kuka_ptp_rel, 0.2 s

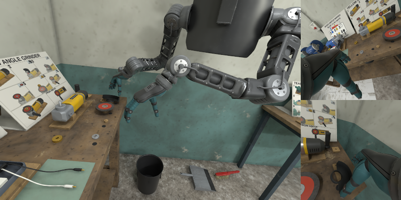R joints -39 13 21 130 -18 -94 106, 224 -513 78, 19 -12 -97, -39 -92 4, 96, tips 15 -11 123, 21 104 125, 4 105 125, -13 105 122. L joints 40 -1 -63 84 23 -69 19, 477 -182 142, 0 0 -100, -68 74 0, 96, tips 15 12 123, 21 -106 124, 4 -106 125, -13 -107 122. Torso joints 527. Base. Camera 890 15 427, -83 -35 -43, -43 90 10

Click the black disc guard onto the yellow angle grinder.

R: PTP_REL {A1 -0.61, A2 0.94, A3 0.79, A4 -1.19, A5 1.70, A6 0.04, A7 2.44}
